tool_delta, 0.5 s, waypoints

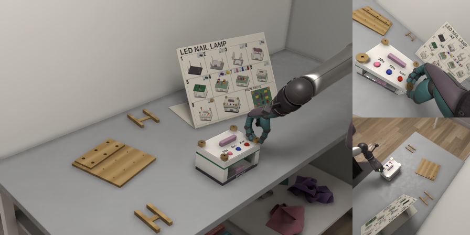R 283 784 1271, 0 100 0, -65 0 76, 16, tips 10 32 124, 24 61 125, 6 63 125, -10 40 61, -21 40 55. Base. Camera 891, 2 49 87, 100 -3 0

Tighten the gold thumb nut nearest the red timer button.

R502500500500500535485t512526491i498490497m500488495r500501496l500502496 B500500500
